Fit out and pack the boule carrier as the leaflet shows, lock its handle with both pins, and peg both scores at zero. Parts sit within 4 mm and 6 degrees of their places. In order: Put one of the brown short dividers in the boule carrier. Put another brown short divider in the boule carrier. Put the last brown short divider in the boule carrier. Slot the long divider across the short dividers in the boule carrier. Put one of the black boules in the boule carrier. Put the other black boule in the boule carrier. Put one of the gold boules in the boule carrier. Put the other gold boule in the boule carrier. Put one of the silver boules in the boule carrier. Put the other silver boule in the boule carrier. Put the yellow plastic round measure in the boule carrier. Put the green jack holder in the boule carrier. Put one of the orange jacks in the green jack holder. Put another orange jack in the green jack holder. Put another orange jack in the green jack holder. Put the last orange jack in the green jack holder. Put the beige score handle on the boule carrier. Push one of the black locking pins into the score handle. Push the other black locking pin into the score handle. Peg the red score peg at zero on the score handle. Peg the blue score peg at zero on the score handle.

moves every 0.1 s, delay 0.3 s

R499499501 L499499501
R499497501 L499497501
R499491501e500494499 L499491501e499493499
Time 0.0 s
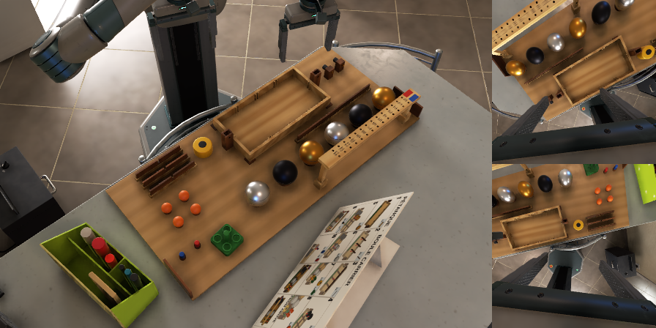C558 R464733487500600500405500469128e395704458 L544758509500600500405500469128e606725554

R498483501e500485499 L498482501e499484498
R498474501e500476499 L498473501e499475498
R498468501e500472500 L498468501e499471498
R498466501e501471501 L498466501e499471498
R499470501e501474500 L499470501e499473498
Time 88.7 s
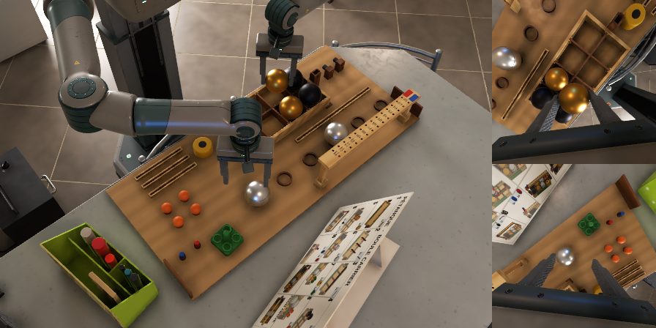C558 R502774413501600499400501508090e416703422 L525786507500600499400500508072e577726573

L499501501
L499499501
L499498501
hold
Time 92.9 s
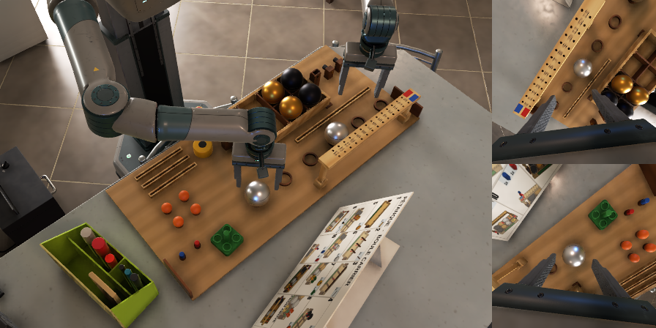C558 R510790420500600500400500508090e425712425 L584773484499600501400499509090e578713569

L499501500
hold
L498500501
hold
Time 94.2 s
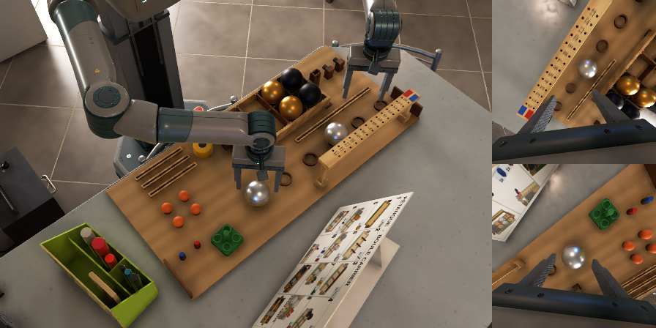C558 R510795420500600500400500508090e425716426 L585774483500600500400500509090e577714568

hold
hold
R498499501499500499460
R498499501500500499460
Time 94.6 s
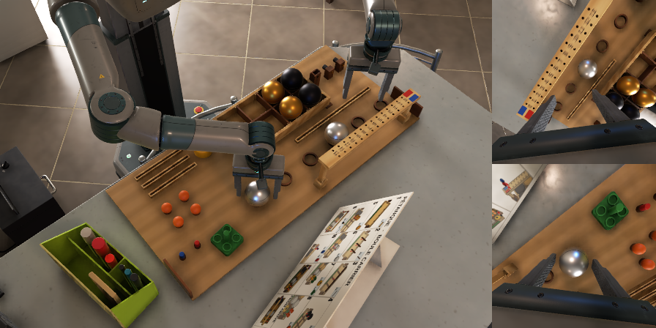C558 R510803420499600500400499508090e426720426 L585774483500600500400500509090e577714568

R499499501500500500460
R498499501500500500490
R499499501500500500490
R498499501500500500490
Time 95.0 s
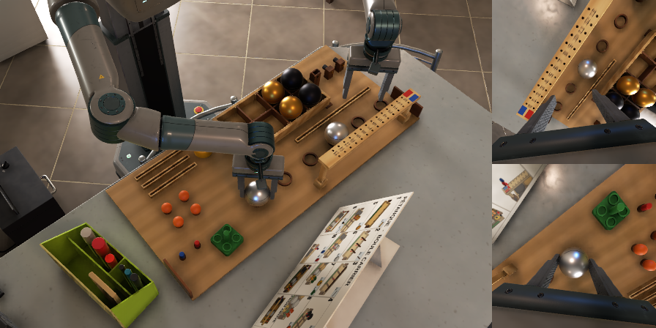C558 R510804420500600500400500508072e425720426 L585774483500600500400500509090e577714568

hold
hold
hold
hold
R498493501
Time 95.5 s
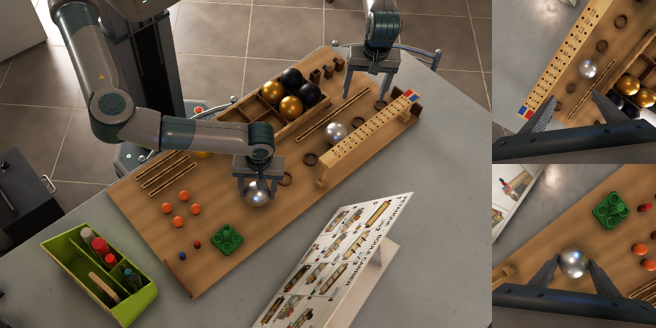C558 R510804420500600500400500508072e425720426 L585774483500600500400500509090e577714568

R499486504
R501477515e504485500
R505471530e507483501
R508472545
R510478556
R511484560
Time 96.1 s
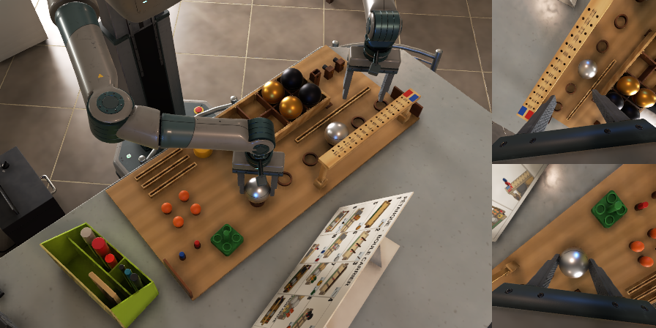C558 R510800422500600500400500508072e425718426 L585775483500600500400500509090e577714568

R511488561
R511489561
R510489561
R510489561
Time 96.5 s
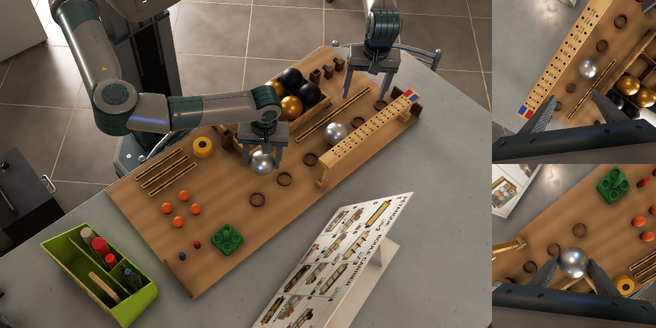C558 R514793444500600500400500508072e431713428 L585774483500600500400500509090e577714568

R510489561
R510490558
R509493554
R506498540
